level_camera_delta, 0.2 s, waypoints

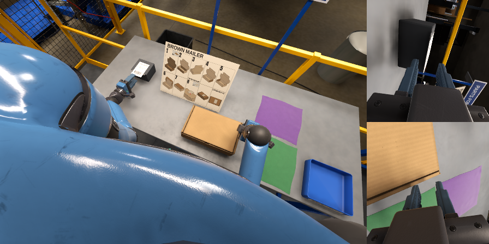R 303 675 251, 19 88 43, 36 -47 80, 30. L -319 730 621, 41 12 90, 5 -99 11, 35. Base. Camera 813, 0 92 40, 100 0 0

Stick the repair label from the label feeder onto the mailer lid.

R500500500 L504505517504500498495 B500500500
